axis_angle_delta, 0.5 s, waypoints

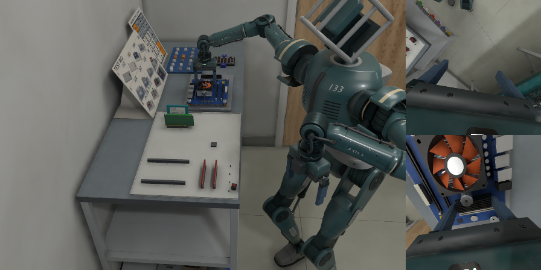R 183 -700 911, 0 1 -100, 82 -57 0, 79. L 413 262 1115, 0 0 -100, 0 100 0, 110. Base. Camera 1015 811 1916, -37 -70 -62, -87 50 -4

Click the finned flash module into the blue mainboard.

right position: 0.0 0.0 -0.8; gripper: 6.9
left position: 0.0 0.0 0.0
base: 0.0 0.0 0.0
